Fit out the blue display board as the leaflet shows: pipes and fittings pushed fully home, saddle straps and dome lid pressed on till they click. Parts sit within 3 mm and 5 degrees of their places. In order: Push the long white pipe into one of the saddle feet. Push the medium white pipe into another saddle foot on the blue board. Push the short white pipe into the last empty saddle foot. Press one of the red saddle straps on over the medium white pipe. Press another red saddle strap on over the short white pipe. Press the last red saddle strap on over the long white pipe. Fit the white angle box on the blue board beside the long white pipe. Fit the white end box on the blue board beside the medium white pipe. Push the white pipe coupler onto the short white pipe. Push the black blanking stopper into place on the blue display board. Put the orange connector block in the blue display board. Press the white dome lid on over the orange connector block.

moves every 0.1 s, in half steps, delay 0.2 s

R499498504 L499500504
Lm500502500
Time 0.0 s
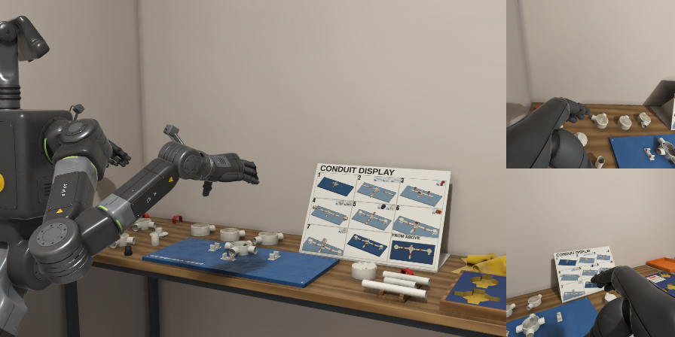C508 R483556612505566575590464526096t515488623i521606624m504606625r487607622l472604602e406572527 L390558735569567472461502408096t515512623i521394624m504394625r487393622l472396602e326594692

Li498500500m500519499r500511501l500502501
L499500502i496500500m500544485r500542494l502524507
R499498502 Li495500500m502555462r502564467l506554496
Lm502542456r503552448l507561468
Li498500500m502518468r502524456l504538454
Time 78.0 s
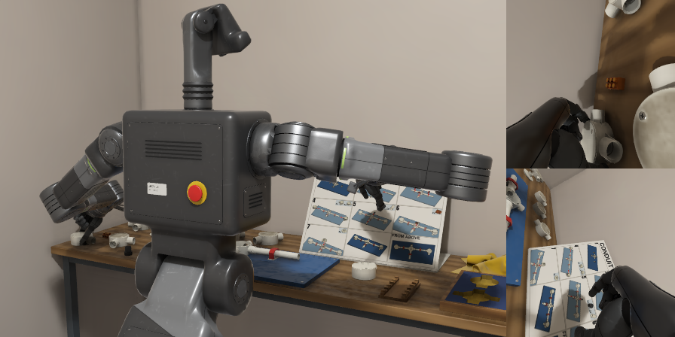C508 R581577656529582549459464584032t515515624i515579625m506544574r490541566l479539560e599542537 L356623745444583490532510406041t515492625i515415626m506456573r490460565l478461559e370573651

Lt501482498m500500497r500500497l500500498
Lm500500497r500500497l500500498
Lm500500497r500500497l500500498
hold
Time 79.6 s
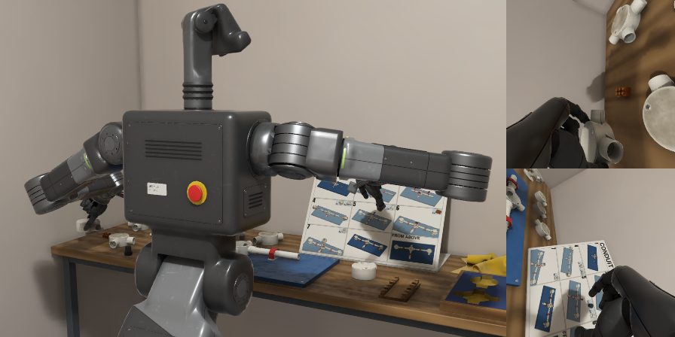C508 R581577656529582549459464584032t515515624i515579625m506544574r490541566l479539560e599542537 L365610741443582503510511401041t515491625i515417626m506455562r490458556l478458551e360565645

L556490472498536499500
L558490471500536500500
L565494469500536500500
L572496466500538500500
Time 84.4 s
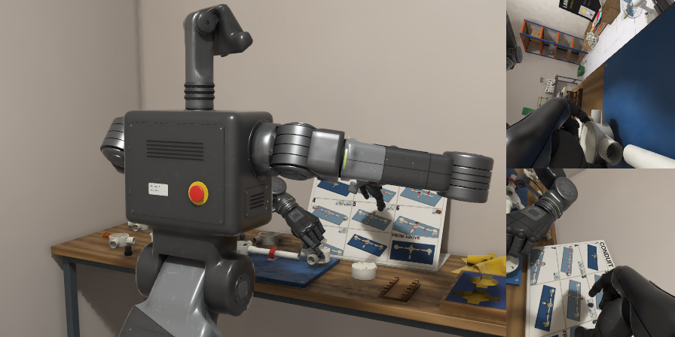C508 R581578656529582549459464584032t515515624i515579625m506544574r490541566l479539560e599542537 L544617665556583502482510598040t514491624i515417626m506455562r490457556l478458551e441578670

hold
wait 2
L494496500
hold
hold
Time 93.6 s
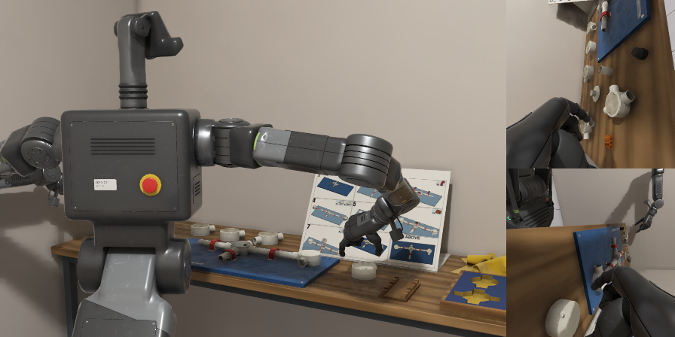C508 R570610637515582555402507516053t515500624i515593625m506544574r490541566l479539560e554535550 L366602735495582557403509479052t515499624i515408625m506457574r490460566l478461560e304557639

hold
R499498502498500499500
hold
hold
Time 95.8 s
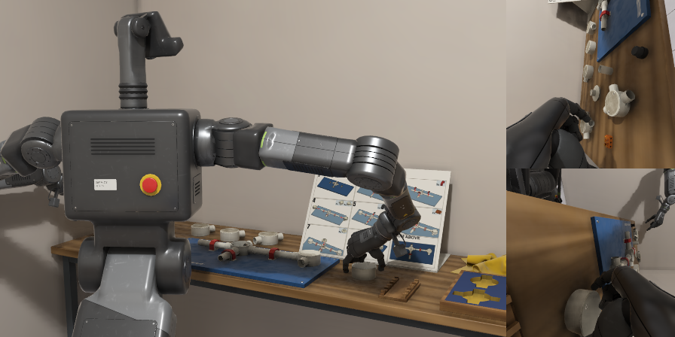C508 R573622645515583554401508514053t515500624i515593625m506544574r490541566l479539560e560538562 L366603735495582557403509479052t515499624i515408625m506457574r490460566l478461560e304558640

Rt500510500i500491500
Rt500503500i500498500
Rt500507500i500493500m500500499r500500499l500500499
Rt500502500i500498500m500500501r500499500l500501500
Rt500505500i500495500l500501500
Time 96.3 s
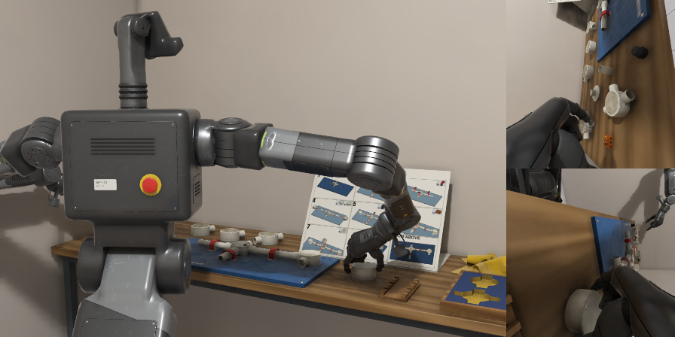C508 R573622645515583554401508514045t515506624i515588625m506544574r490541566l479539560e560538562 L366603735495582557403509479052t515499624i515408625m506457574r490460566l478461560e304558640

Rt500503500m500500501
Rt500510500i500490500m500500498r500501498l500500498
Rt501516499i501484499m500500497r500500497
Rt501518499i502482499m500500497r500500497l501500497
Rt501519498i502482498m500500497r500500497
Rm500500497r500500497l501500498
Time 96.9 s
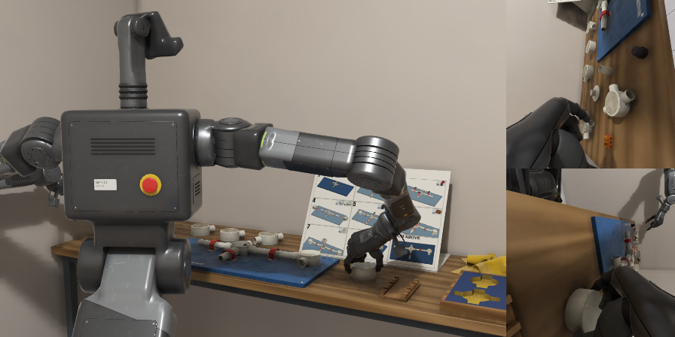C508 R573622645515583554401508514040t515509624i515584626m506544571r490540563l479540557e560538561 L366603735495582557403509479052t515499624i515408625m506457574r490460566l478461560e304558640

Ri501482498m500500497r500500497l500500498
Rm500500497r500500497l500500498
hold
R498496501m500500497r500501497l500501498
R498492501
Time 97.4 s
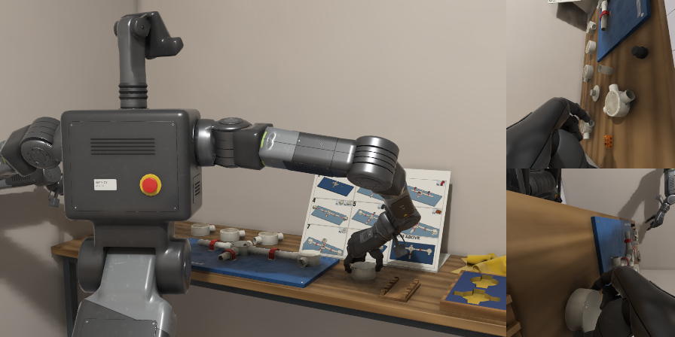C508 R573622645515583554401508514039t515510624i515584625m506544568r491540560l479540555e560538561 L366603735495582557403509479052t515499624i515408625m506457574r490460566l478461560e304558640

R499482502m500500497l500501498
R499472504m500500497r499501498l500501498
R492462506500502500500
R482456512500506500500
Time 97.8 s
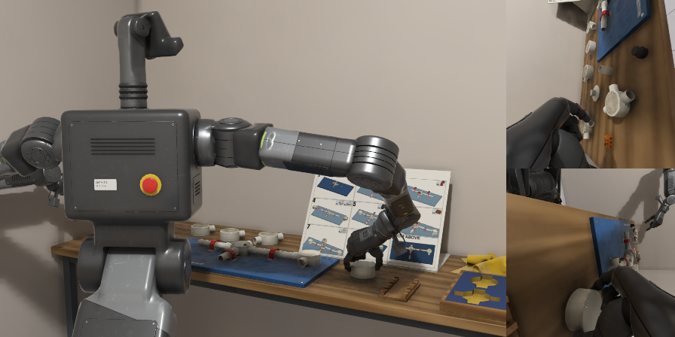C508 R573620645515583554401508514039t515510624i515584625m506544564r491541558l479541552e559537560 L366603735495582557403509479052t515499624i515408625m506457574r490460566l478461560e304558640

R465458521500510500500m500501500r500502499
R446462535500516500500
R429472546500522500500 L499500502
R416480553500524500500
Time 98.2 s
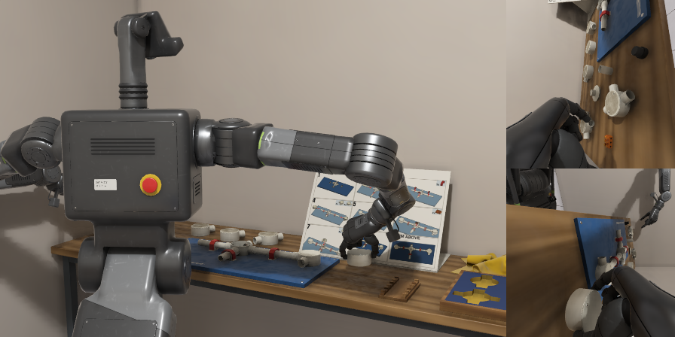C508 R569612647517583554402508518039t515510624i515584625m506544563r490542556l478542551e558535557 L366603735495582557403509479052t515499624i515408625m506457574r490460566l478461560e304558640

R412488554500524500500
R417492551500524500500
R429494544502522501500
R445496532501516502500
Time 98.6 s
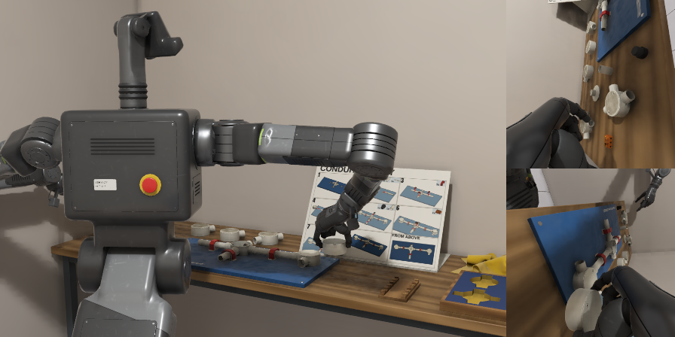C508 R552608657527583549407509535040t515510624i515584625m506545563r490543556l478542551e560530560 L366603735495582557403509479052t515499624i515408625m506457574r490460566l478461560e304558640

R453498526501512502500e514486539
R457500525499512502500e514496539
R453500526499512502500
R448498531500516500500
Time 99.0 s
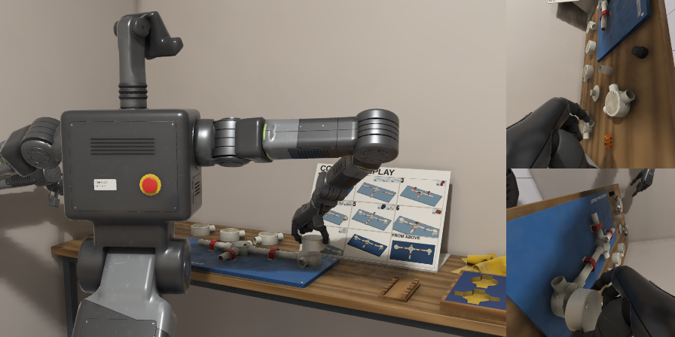C508 R538607666533583545413508548040t515510624i515584625m506545563r490543556l478542551e564525572 L366603735495582557403509479052t515499624i515408625m506457574r490460566l478461560e304558640

R442500535500518500500
R436498542500520500500
R426498549500524500500
R413498556501526498500
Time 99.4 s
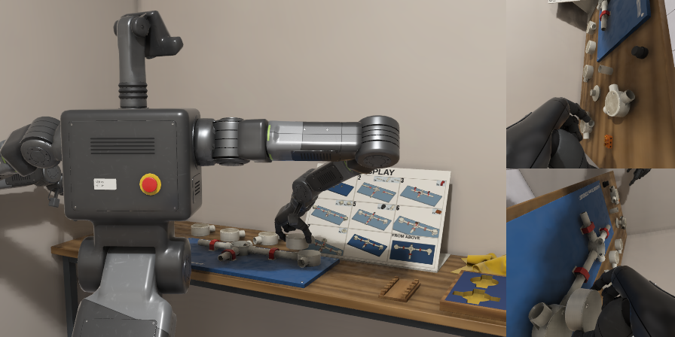C508 R527608673538583541419508558040t515510624i515584625m506545563r490543556l478542551e567531585 L366603735495582557403509479052t515499624i515408625m506457574r490460566l478461560e305558640

R406498560501528498500
R406498560500530500500
R409498557500530500500
R407498557502528501500e429530652
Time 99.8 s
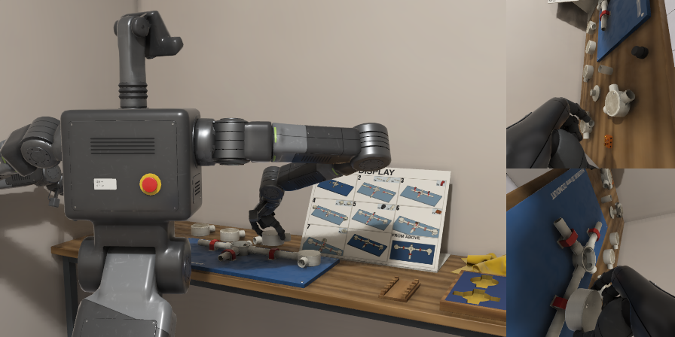C508 R510607683545583534430509571040t515510624i515584625m506545563r490543556l478542551e567536609 L366603735495582557403509479052t515499624i515408625m506457574r490460566l478461560e305558640

R407500557500528500500
R407498557500528500500
R405498556500528500500
R407498557501526498500
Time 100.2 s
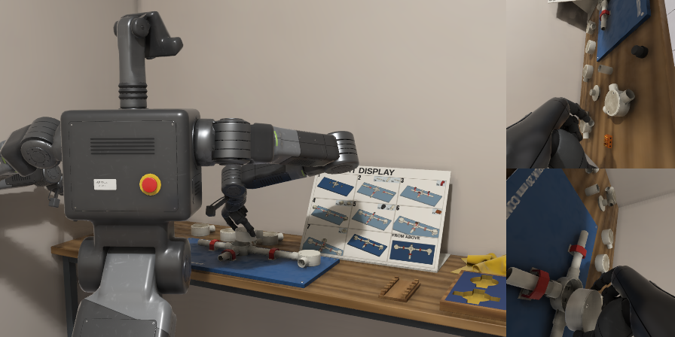C508 R488607698551583522450508586040t515510624i515584625m506545563r490543556l478542551e546545649 L366603736495582557403509479052t515499624i515408625m506457574r490460566l478461560e304558640

R407498557502526499500e383518581
R409498555502528501500
R409498557502528501500
R412502554500526500500
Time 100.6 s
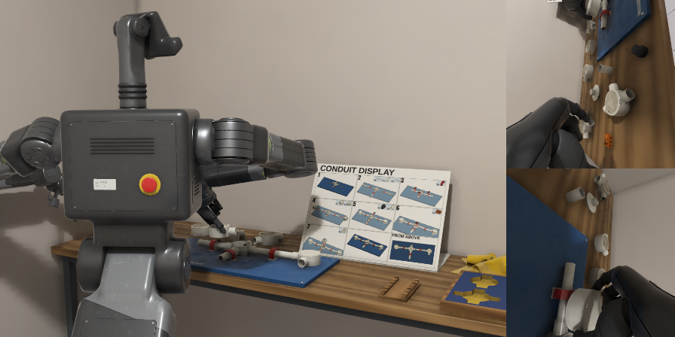C508 R467608710555583511469508595040t515510624i515584625m506545563r490543556l478542551e521550667 L366603736495582557403509479052t515499624i515408625m506457574r490460566l478461560e304558640

R417506551502524501500
R427510546502522501500e391508519
R445518534502518501500e410506510
R464524523502512501500
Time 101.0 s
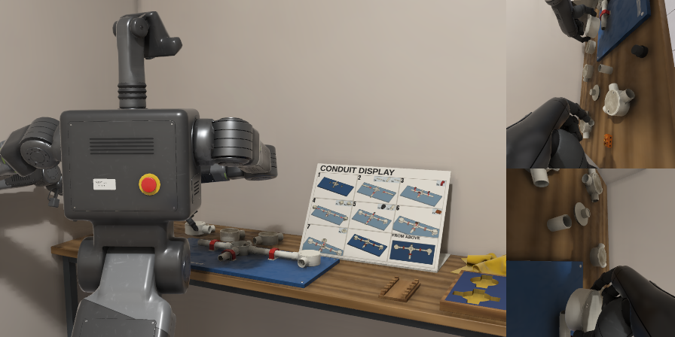C508 R448609721556583499489509599040t515510624i515584625m506545563r490543556l478542551e496553674 L366603736495582557403509479052t515499624i515408625m506457574r490460566l478461560e305558640

R489530509502506501500
R504526501e492526491
R507520496e501528490
R505512495e502522492
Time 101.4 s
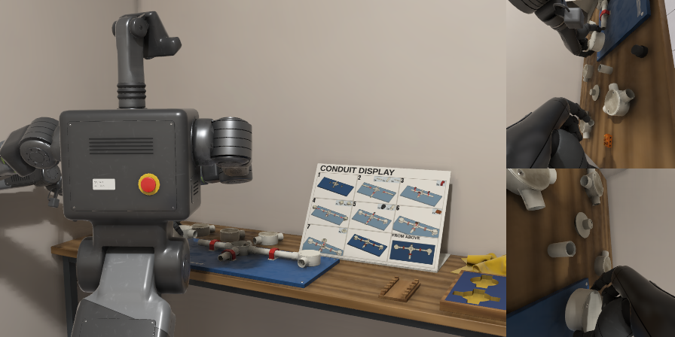C508 R442615726556582494498509600040t515510624i515584625m506545563r490543556l478542551e487557673 L366603736495582557403509479052t515499624i515408625m506457574r490460566l478461560e305558640

R503504497
hold
hold
hold
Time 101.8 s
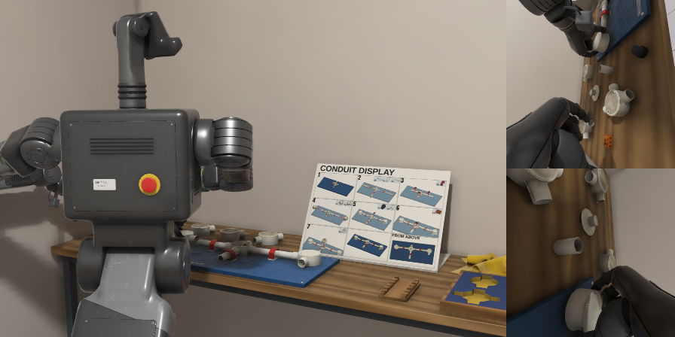C508 R442617725556583494497508600040t515510624i515584625m506545563r490543556l478542551e488560672 L366603736495582557403509479052t515499624i515408625m506457574r490460566l478461560e305558640

hold
hold
R503496497t500518498
R504496495
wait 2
